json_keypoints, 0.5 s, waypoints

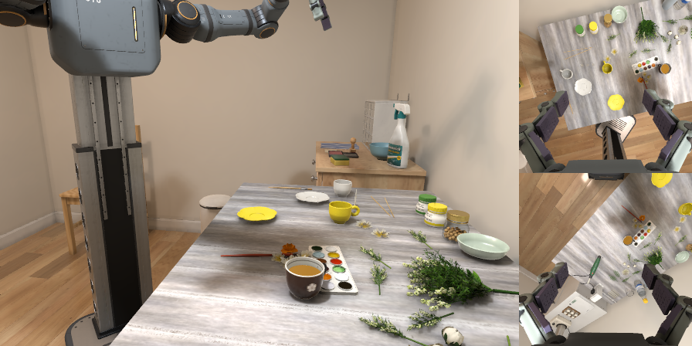R 607 5 1327, 0 0 -100, 0 100 0, 106. L 438 463 1287, 32 16 -93, 54 -84 4, 106. Camera 1106 -220 1110, -79 56 -24, 58 82 0
{"right": {"points": [606.9, 5.2, 1447.1, 606.7, -58.1, 1327.2, 606.5, 67.9, 1327.0]}, "left": {"points": [399.7, 443.6, 1398.6, 472.3, 410.5, 1289.1, 404.1, 516.3, 1284.3]}}

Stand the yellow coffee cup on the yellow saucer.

{"right": {"points": [607.1, 5.1, 1447.2, 607.0, -58.1, 1327.3, 606.9, 67.9, 1327.2]}, "left": {"points": [459.0, 466.1, 1301.8, 564.1, 467.8, 1216.3, 450.1, 493.3, 1169.3]}}
